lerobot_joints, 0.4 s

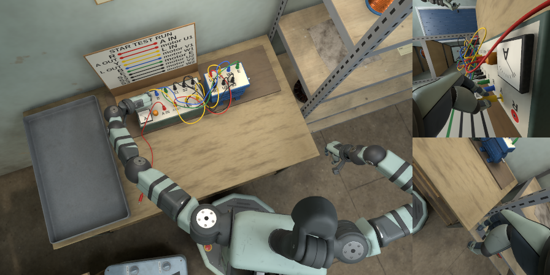R joints 117 65 53 127 58 6 -63, 383 -257 971, -28 -16 -94, 81 49 -33, 17, tips 13 18 104, 13 60 105, 5 36 63, -8 34 56. L joints 69 62 70 34 -19 -62 -142, 572 525 947, 72 2 -70, -16 98 -15, 1, tips 10 -29 105, 16 -46 106, 5 -38 53, -8 -36 47. Torso joints 815. Base. Camera 96 211 2268, 24 3 -97, 11 -99 0
{"right_j1.pos": 117.4, "right_j2.pos": 64.5, "right_j3.pos": 53.5, "right_j4.pos": 127.0, "right_j5.pos": 58.0, "right_j6.pos": 5.8, "right_j7.pos": -62.6, "right_grip.pos": 22, "right_thumb_x.pos": 12.6, "right_thumb_y.pos": 18.4, "right_thumb_z.pos": 104.4, "right_index_x.pos": 12.6, "right_index_y.pos": 60.4, "right_index_z.pos": 105.1, "right_middle_x.pos": 5.0, "right_middle_y.pos": 36.3, "right_middle_z.pos": 62.8, "right_ring_x.pos": -8.3, "right_ring_y.pos": 33.6, "right_ring_z.pos": 55.5, "left_j1.pos": 68.7, "left_j2.pos": 61.7, "left_j3.pos": 70.1, "left_j4.pos": 34.3, "left_j5.pos": -18.9, "left_j6.pos": -61.9, "left_j7.pos": -142.3, "left_grip.pos": 1, "left_thumb_x.pos": 9.7, "left_thumb_y.pos": -28.5, "left_thumb_z.pos": 104.8, "left_index_x.pos": 16.0, "left_index_y.pos": -45.9, "left_index_z.pos": 106.4, "left_middle_x.pos": 5.3, "left_middle_y.pos": -37.7, "left_middle_z.pos": 52.5, "left_ring_x.pos": -8.3, "left_ring_y.pos": -36.2, "left_ring_z.pos": 46.7, "t1.pos": 814.6, "forward.pos": 0.0, "left.pos": 0.0, "turn_left.pos": 0.0}

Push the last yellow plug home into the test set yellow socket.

{"right_j1.pos": 117.4, "right_j2.pos": 64.5, "right_j3.pos": 53.5, "right_j4.pos": 127.0, "right_j5.pos": 58.0, "right_j6.pos": 5.7, "right_j7.pos": -62.6, "right_grip.pos": 22, "right_thumb_x.pos": 12.7, "right_thumb_y.pos": 18.3, "right_thumb_z.pos": 104.4, "right_index_x.pos": 12.5, "right_index_y.pos": 60.4, "right_index_z.pos": 105.1, "right_middle_x.pos": 5.7, "right_middle_y.pos": 36.3, "right_middle_z.pos": 63.2, "right_ring_x.pos": -8.3, "right_ring_y.pos": 33.4, "right_ring_z.pos": 55.6, "left_j1.pos": 62.3, "left_j2.pos": 59.5, "left_j3.pos": 80.0, "left_j4.pos": 28.1, "left_j5.pos": -19.1, "left_j6.pos": -66.8, "left_j7.pos": -143.0, "left_grip.pos": 0, "left_thumb_x.pos": 14.7, "left_thumb_y.pos": -51.5, "left_thumb_z.pos": 95.8, "left_index_x.pos": 18.1, "left_index_y.pos": -22.8, "left_index_z.pos": 95.4, "left_middle_x.pos": 5.3, "left_middle_y.pos": -37.8, "left_middle_z.pos": 52.5, "left_ring_x.pos": -8.3, "left_ring_y.pos": -36.2, "left_ring_z.pos": 46.6, "t1.pos": 814.5, "forward.pos": 0.3, "left.pos": 0.0, "turn_left.pos": 0.0}
